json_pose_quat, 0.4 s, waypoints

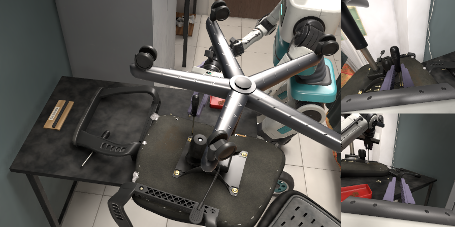R 455 169 828, 59 81 0, 81 -59 0, 18. L 424 571 959, 18 91 -37, 98 -19 -1, 21. Base. Camera 338 1448 1845, 13 -69 -72, -98 -21 2
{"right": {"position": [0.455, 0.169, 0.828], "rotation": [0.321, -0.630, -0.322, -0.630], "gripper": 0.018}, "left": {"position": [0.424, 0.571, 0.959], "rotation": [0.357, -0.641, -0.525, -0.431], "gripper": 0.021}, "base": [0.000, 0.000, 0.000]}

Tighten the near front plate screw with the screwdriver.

{"left": {"position": [0.427, 0.585, 0.957], "gripper": 0.000}}
